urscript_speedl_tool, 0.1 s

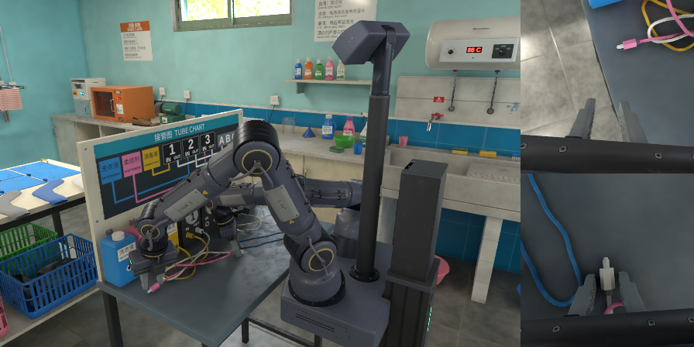R -86 676 1185, 33 94 1, 4 0 -100, 30. L -295 575 848, -20 94 29, 82 0 57, 30. Base. Camera 691, 0 31 95, 100 1 0

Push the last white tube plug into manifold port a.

speedl(in_tool([0.000, 0.000, 0.000, 0.00, 0.00, 0.00]), a=5) # right
rq_move(255) # right
speedl(in_tool([0.000, 0.000, 0.000, 0.00, 0.00, 0.00]), a=5) # left
rq_move(185) # left
set_base([0.000, 0.000, 0.00])
